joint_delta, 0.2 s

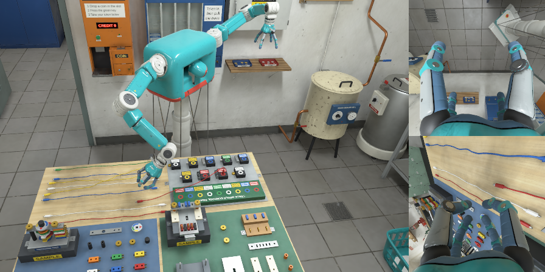R joints 40 82 -77 89 63 -84 16, 290 -651 142, -35 -53 -77, 90 5 -44, 30, tips 0 -22 123, 22 0 123, 0 22 123, -22 0 123. L joints 88 101 -57 112 -62 109 -53, 328 425 533, 0 0 -100, 0 -100 0, 126, tips 0 73 123, 73 0 123, 0 -73 123, -73 0 123. Torso joints 659. Base. Camera 1132 -1393 1267, -45 66 -60, 81 59 4

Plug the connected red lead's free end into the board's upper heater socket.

R493492464451492546471501t500500500i500500500m500501499r500500500 L500499500498499501499500 B500500500
